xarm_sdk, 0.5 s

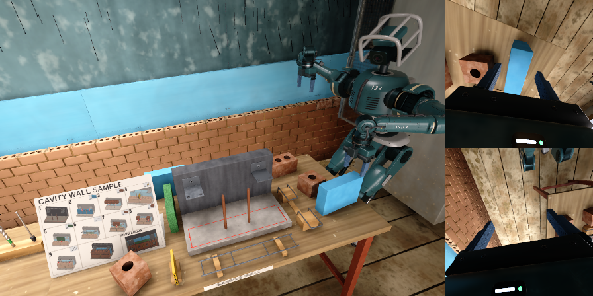R 301 -267 1100, 1 1 -100, 0 100 1, 110. L 460 323 924, 0 1 -100, -6 100 1, 72. Base. Camera 1225 931 1555, -25 -82 -51, -94 33 -7
right.set_servo_cartesian([300.6, -266.9, 1099.8, 179.6, 0.5, 180.0])
right.set_gripper_position(850)
left.set_servo_cartesian([460.1, 322.9, 923.9, 179.5, 0.1, -176.8])
left.set_gripper_position(553)
base.move(0.0, 0.0, 0.0)

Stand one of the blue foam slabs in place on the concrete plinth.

right.set_servo_cartesian([300.7, -266.8, 1099.8, 179.6, 0.5, 180.0])
left.set_servo_cartesian([460.0, 323.4, 872.6, 179.9, 0.5, -176.3])
